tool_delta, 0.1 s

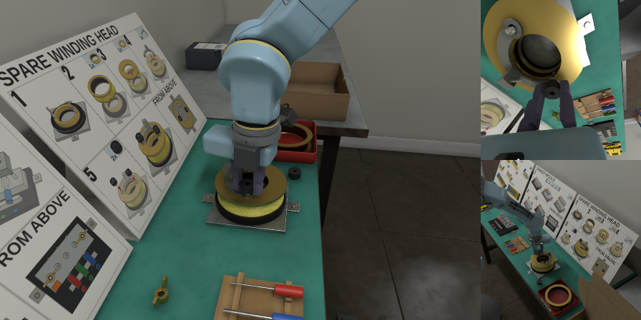R 21 316 393, 0 100 0, 91 0 -41, 24. Camera 1171, 0 56 83, 100 1 0

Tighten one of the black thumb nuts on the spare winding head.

R494499500500501554476
